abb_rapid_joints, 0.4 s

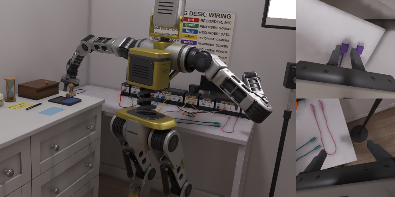R joints -8 59 6 132 53 -81 23, 384 -321 882, 46 8 -88, 17 -99 0, 110. L joints 39 92 -103 44 132 -48 141, 106 781 770, -13 16 -98, -34 92 19, 29. Torso joints 390. Base. Camera -1226 -873 1346, 77 58 -26, 61 -79 8
T_ROB_R: MoveAbsJ [-8.5,58.7,5.6,131.8,52.5,-81.3,23.1], vmax, fine, tool0;
T_ROB_R: g_MoveTo 110.0;
T_ROB_L: MoveAbsJ [39.4,91.7,-102.5,43.6,131.7,-48.3,141.3], vmax, fine, tool0;
T_ROB_L: g_MoveTo 28.5;
Set_torso [390.4];
Set_base [0.0,0.0,0.0];

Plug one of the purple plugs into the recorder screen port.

T_ROB_R: MoveAbsJ [-8.4,58.7,5.5,131.8,52.5,-81.3,23.1], vmax, fine, tool0;
T_ROB_L: MoveAbsJ [37.7,88.9,-104.1,40.4,136.0,-47.3,139.2], vmax, fine, tool0;
